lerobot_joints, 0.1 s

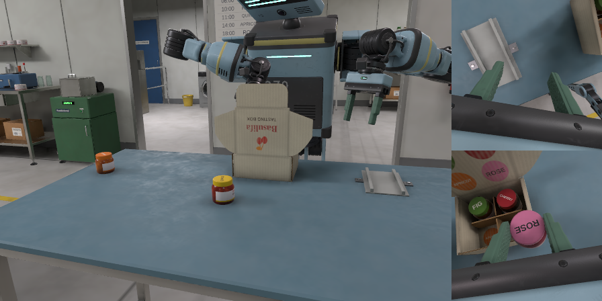R joints 122 25 -110 127 48 -85 111, 477 -81 144, 70 -4 -71, -4 -100 1, 48. L joints 97 53 -67 107 82 -89 17, 517 253 169, 23 -16 -96, -57 -82 0, 66. Torso joints 466. Base. Camera 1516 198 355, -91 -31 -28, -31 95 -3
{"right_j1.pos": 122.4, "right_j2.pos": 24.8, "right_j3.pos": -109.8, "right_j4.pos": 126.9, "right_j5.pos": 48.0, "right_j6.pos": -85.5, "right_j7.pos": 111.3, "right_grip.pos": 43, "left_j1.pos": 97.2, "left_j2.pos": 53.0, "left_j3.pos": -67.2, "left_j4.pos": 106.7, "left_j5.pos": 82.3, "left_j6.pos": -89.3, "left_j7.pos": 16.8, "left_grip.pos": 60, "t1.pos": 465.8, "forward.pos": 0.0, "left.pos": 0.0, "turn_left.pos": 0.0}

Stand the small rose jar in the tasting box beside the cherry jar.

{"right_j1.pos": 121.6, "right_j2.pos": 18.2, "right_j3.pos": -107.9, "right_j4.pos": 125.7, "right_j5.pos": 49.3, "right_j6.pos": -88.0, "right_j7.pos": 113.5, "right_grip.pos": 35, "left_j1.pos": 97.2, "left_j2.pos": 53.0, "left_j3.pos": -67.2, "left_j4.pos": 106.7, "left_j5.pos": 82.3, "left_j6.pos": -89.3, "left_j7.pos": 16.8, "left_grip.pos": 60, "t1.pos": 466.0, "forward.pos": 0.1, "left.pos": 0.0, "turn_left.pos": 0.0}
